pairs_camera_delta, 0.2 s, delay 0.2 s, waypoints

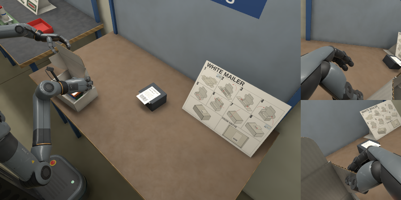R -335 -106 1074, 6 -27 96, 100 4 -5, 0, tips 17 41 122, 24 56 124, 6 55 124, -13 54 120. L -521 -299 1227, 56 82 7, -73 54 -43, 63, tips 17 -7 124, 27 -86 125, 6 -86 125, -16 -86 121. Base. Camera 1811, 0 -63 -78

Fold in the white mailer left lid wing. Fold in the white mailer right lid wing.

R: position x=+0 y=+0 z=-1 rotation rx=+0.4 ry=-0.2 rz=+0.2 thumb thumb_x=+4 thumb_y=+23 thumb_z=-11 index index_x=-1 index_y=-16 index_z=-7 middle middle_x=+0 middle_y=-7 middle_z=-3 ring ring_x=+0 ring_y=-4 ring_z=-1 | L: position x=-11 y=+8 z=-5 rotation rx=-0.1 ry=-0.1 rz=-0.5 grip=-1 thumb thumb_x=+0 thumb_y=-1 thumb_z=+0 index index_x=+0 index_y=+0 index_z=+0 middle middle_x=+0 middle_y=+0 middle_z=+0 ring ring_x=+0 ring_y=+0 ring_z=+0 | base forward=+0 left=+0 turn_left=+0.0
